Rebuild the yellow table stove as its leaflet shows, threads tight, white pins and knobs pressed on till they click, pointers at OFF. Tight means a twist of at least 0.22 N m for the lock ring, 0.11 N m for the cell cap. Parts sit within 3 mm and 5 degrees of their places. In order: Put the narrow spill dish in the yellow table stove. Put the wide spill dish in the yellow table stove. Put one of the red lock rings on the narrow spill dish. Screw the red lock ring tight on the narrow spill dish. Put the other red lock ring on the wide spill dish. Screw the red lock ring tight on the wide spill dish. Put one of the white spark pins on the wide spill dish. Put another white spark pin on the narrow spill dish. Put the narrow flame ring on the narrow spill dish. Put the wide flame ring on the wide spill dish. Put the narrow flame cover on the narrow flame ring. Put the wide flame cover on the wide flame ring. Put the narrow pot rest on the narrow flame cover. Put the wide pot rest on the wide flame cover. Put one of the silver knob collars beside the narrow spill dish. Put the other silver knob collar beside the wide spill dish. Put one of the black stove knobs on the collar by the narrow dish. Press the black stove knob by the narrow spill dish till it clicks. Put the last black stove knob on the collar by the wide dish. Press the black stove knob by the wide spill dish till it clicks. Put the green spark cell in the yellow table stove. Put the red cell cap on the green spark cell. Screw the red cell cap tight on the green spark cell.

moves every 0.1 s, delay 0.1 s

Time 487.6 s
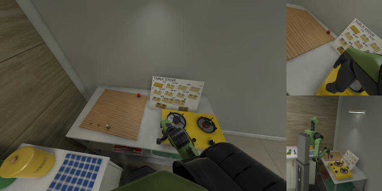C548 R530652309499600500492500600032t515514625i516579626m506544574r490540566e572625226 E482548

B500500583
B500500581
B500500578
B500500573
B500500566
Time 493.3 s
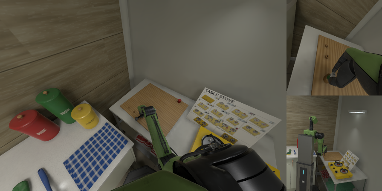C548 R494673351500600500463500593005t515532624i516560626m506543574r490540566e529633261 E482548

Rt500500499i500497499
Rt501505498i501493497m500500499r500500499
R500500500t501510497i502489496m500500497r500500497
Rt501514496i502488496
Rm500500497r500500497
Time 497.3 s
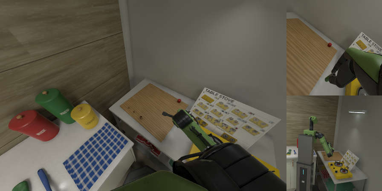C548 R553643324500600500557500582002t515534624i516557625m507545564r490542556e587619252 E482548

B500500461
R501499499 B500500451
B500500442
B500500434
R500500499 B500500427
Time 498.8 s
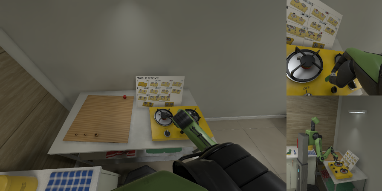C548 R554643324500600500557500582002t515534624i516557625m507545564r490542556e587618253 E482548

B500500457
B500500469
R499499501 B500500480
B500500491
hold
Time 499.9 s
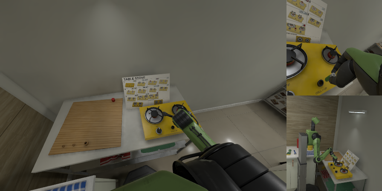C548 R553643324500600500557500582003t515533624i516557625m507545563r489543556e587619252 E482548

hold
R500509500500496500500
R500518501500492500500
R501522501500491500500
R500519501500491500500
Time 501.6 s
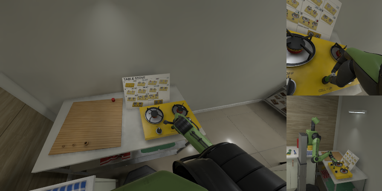C548 R554656325500600500540500592002t515533624i516557626m507545563r489543556e590617244 E482548

R500503499500499500500
R500503500
R500502500500499500500
hold
hold
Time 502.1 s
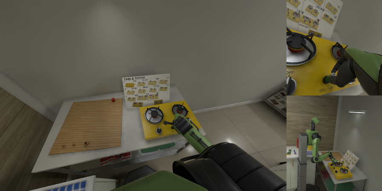C548 R554658325500600500539500592002t515533624i516557626m507545563r489543556e590617243 E482548

hold
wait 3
R501500500
hold
hold
hold
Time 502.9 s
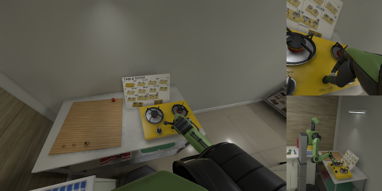C548 R554658325500600500539500592002t515533624i516557626m507545563r489543556e590616243 E482548

R499503500500499500500
R499507500500497500500
R499511499500496500500
R500512499500495500500
R500512500501496501500
R499511500501496501500
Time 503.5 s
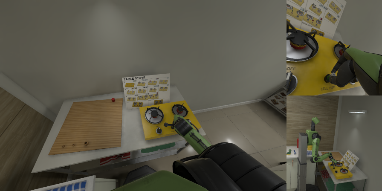C548 R554661324500600500535500594002t515533624i516557626m507545563r489543556e590617241 E482548

R499509499500496500500
R499507499
R499504500500499500500
hold
hold
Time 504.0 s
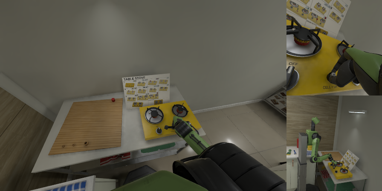C548 R553666325500600500529500596002t515534624i516557626m507545563r489543556e590617239 E482548

Rt502509497i502490497
Rt501503499i501497499
Rt500499500i500501500
Rt500498500i499502500
Rt500496500i499503500
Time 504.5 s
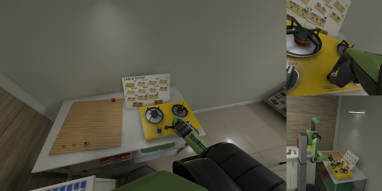C548 R553666325499600500529500596004t515533624i516559626m507545563r489543556e590617239 E482548

Rt500496500i499504500
Rt500494500i499507499m500499505r500498504
Rt500497500m500499504r500499505
Rm500499508r501499505
Rr501499505
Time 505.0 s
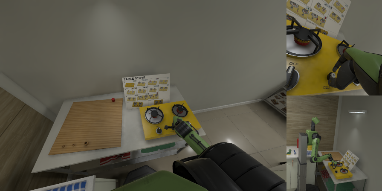C548 R553666325499600500529500596013t515527624i515566625m507544567r489542560e590617239 E482548

Rm500501504r501499505
Rm500500502r500499504
R500499500m499500502
R500493500500502500500m499500502
R500487500500504500500m500500502
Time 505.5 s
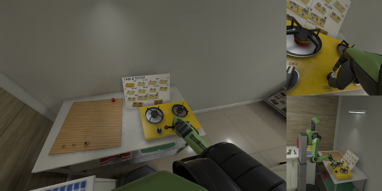C548 R553666325499600500529500596013t515527624i515567625m506543572r490540566e590617239 E482548

R500480500500507500500m500500502
R500476500500509500500
R500473500500510500500
R500475500500510500500
R500484500499507500500
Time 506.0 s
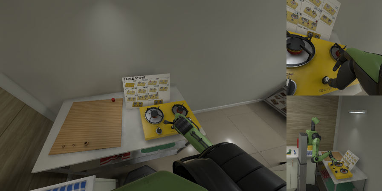C548 R553654324499600501543500591013t515527624i515568625m506543574r490540566e591616244 E482548

hold
hold
hold
B500500502
B500500509
B500500520
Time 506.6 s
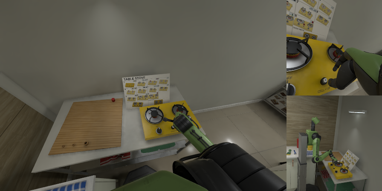C548 R553652324500600500547500588013t515527624i515568625m506543574r490540566e590617246 E482548

R499500501 B500500532
B500500542
B500500552
R499500500 B500500560
B500500568
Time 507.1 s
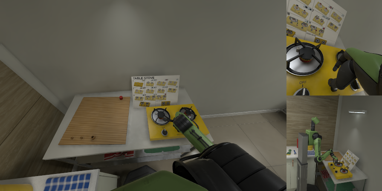C548 R553652325500600500547500589013t515527624i515568625m506543574r490540566e589617248 E482548

B500500573
B500500578
R499499500500499500500 B500500582
B500500584
B500500584
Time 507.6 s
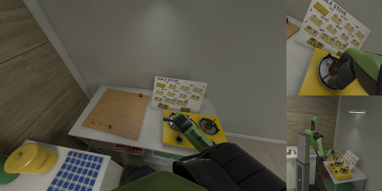C548 R553652325500600500546500589013t515527624i515568625m506543574r490540566e589618246 E482548

R500500500 B500500583
B500500582
B500500578
B500500572
B500500565
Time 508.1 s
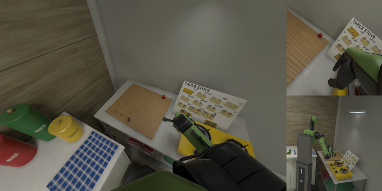C548 R553652325500600500546500589013t515527624i515568625m506543574r490540566e588618248 E482548

B500500557
B500500548
B500500538
R501500500 B500500528
R501500499 B500500518
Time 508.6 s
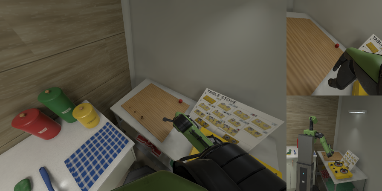C548 R553652325500600500546500589013t515527624i515568625m506543574r490540566e589617247 E482548

R501500499500501500500
hold
hold
hold
hold
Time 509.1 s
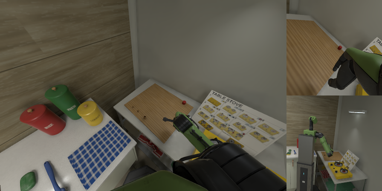C548 R553652325500600500547500589013t515527624i515568625m506543574r490540566e589617246 E482548

R506500509500506500500t500494500i500506500
R512500518500512500500t500490500i500509500
R516500525500517500500
R518500528500518500500
R520499530500519500500
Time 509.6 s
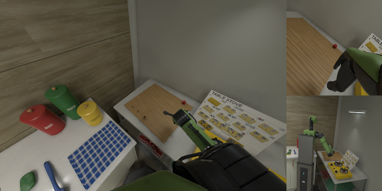C548 R558652332499600500561500579026t514518624i515576625m506543574r490540566e587619252 E482548

R522499532500519499500
R525499535500519499500
R528499539500518499500
R529499543500516499500
R531499546500513500500
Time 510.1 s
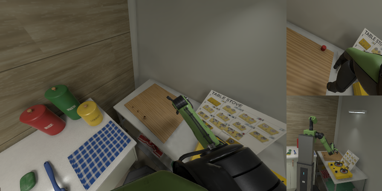C548 R570652350500600499584501555028t514517624i515576625m506543574r490540566e582619269 E482548

R532499546501509500500
R533499545501505499500
R532499545501500499500
R532499546501497500500
R531502544501494500500
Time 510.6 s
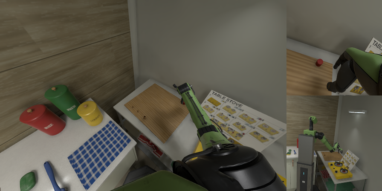C548 R586652374499600499589501545028t514517624i515576625m506543574r490540566e577613288 E482548

R529506541501491499500
R522515532501489499500
R515524521501489499500
R508529510501490499500
R503528503501492499500
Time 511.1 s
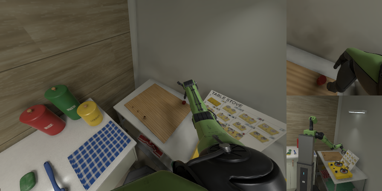C548 R597660391499600499581501558028t515517624i515576625m506543574r490540566e572605302 E482548

R500523500501494499500
R500517499501496500500
R500509499501497500500
hold
R500500500
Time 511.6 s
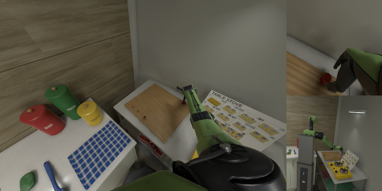C548 R597669391500600500576500565028t515517624i515576625m506543574r490540566e570605303 E482548

R500500500500500500500
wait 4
R499499500
hold
hold
hold
R500509501500497500500
